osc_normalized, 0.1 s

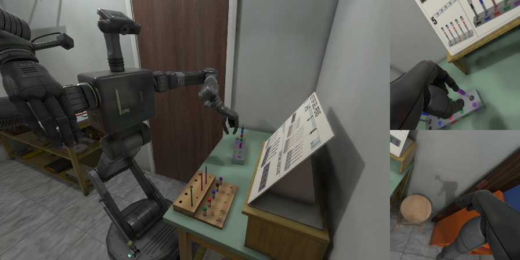R 369 -362 436, 0 0 -100, 100 0 0, 96, tips 15 -12 123, 21 106 124, 4 106 125, -13 107 122, -28 104 102. L 432 297 193, 11 2 -99, -92 -37 -11, 7, tips 15 -31 124, 16 -63 126, 6 -43 74, -10 -40 66, -22 -39 60. Base. Camera 797 -464 589, -56 72 -42, 79 61 -2

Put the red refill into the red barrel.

[0.000, 0.000, 0.000, 0.000, 0.000, 0.000, -1.00, 0.000, 0.000, 0.000, 0.000, 0.000, 0.000, 0.000, 0.000, 0.000, 0.000, 0.000, 0.000, 0.000, 0.000, 0.000, 0.007, -0.145, 0.000, 0.000, 0.000, 0.000, 0.85, 0.000, 0.000, 0.000, 0.000, 0.000, 0.000, 0.000, 0.000, 0.000, 0.000, 0.000, 0.000, 0.000, 0.000, 0.000, 0.000, 0.000, 0.000]
